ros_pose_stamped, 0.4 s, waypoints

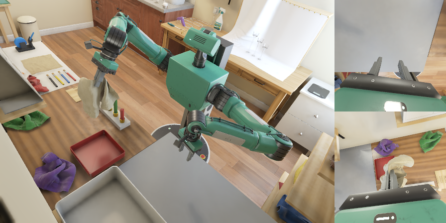R 685 -75 1186, 49 0 -87, 0 -100 0, 2. L 502 334 973, 1 0 -100, -17 -99 0, 48. Base. Camera 1027 599 1727, -58 -46 -67, -71 69 14
right_pose: {position: {x: 0.6846, y: -0.0749, z: 1.1858}, orientation: {x: -0.967, y: -0.002, z: -0.255, w: 0.000}}
right_gripper: {position: 0.0020}
left_pose: {position: {x: 0.5019, y: 0.3338, z: 0.9725}, orientation: {x: 0.996, y: -0.084, z: 0.003, w: 0.002}}
left_gripper: {position: 0.0481}
base: {forward: 0.0000, left: 0.0000, turn_left: 0.000}

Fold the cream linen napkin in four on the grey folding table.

right_pose: {position: {x: 0.6855, y: -0.0762, z: 1.1852}, orientation: {x: -0.967, y: -0.002, z: -0.255, w: 0.001}}
right_gripper: {position: 0.0000}
left_pose: {position: {x: 0.5025, y: 0.3328, z: 0.9725}, orientation: {x: 0.996, y: -0.085, z: 0.003, w: 0.001}}
base: {forward: -0.0010, left: 0.0108, turn_left: 0.000}
